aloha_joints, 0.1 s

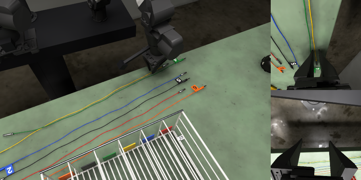R joints 50 23 81 72 89 50, 267 1 109, 4 6 -100, 1 100 6, 75. L joints -14 25 99 56 106 89, 418 392 13, -6 28 -96, -98 -21 0, 15. Camera 836 151 607, -50 22 -84, 37 93 2
[-0.238, 0.437, 1.723, 0.974, 1.856, 1.547, 0.20, 0.869, 0.398, 1.411, 1.261, 1.558, 0.879, 1.00]

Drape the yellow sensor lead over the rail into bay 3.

[-0.238, 0.436, 1.725, 0.974, 1.857, 1.546, 0.03, 0.869, 0.398, 1.411, 1.261, 1.558, 0.879, 1.00]
